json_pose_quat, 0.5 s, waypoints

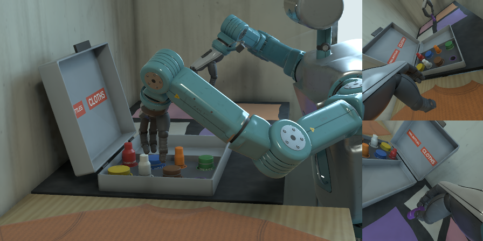R 460 -271 159, 0 0 -100, 100 7 0, 10, tips 16 33 124, 21 57 125, 4 59 125. L 604 316 154, 0 1 -100, -34 94 1, 60, tips 15 -9 124, 21 -83 126, 4 -84 126. Base. Camera 571 1521 540, -2 -97 -25, -100 3 -3
{"right": {"position": [0.460, -0.271, 0.159], "rotation": [0.000, 0.681, 0.733, 0.000], "gripper": 0.010, "thumb": [0.016, 0.033, 0.124], "index": [0.021, 0.057, 0.125], "middle": [0.004, 0.059, 0.125]}, "left": {"position": [0.604, 0.316, 0.154], "rotation": [0.000, 0.174, -0.985, -0.006], "gripper": 0.060, "thumb": [0.015, -0.009, 0.124], "index": [0.021, -0.083, 0.126], "middle": [0.004, -0.084, 0.126]}, "base": [0.000, 0.000, 0.000]}

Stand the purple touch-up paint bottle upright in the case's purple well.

{"right": {"position": [0.479, -0.082, 0.160], "rotation": [-0.002, 0.601, 0.800, 0.002], "gripper": 0.000, "thumb": [0.016, 0.043, 0.121], "index": [0.020, 0.050, 0.123], "middle": [0.004, 0.055, 0.124]}, "left": {"rotation": [0.000, 0.174, -0.985, -0.005], "index": [0.021, -0.084, 0.126]}}
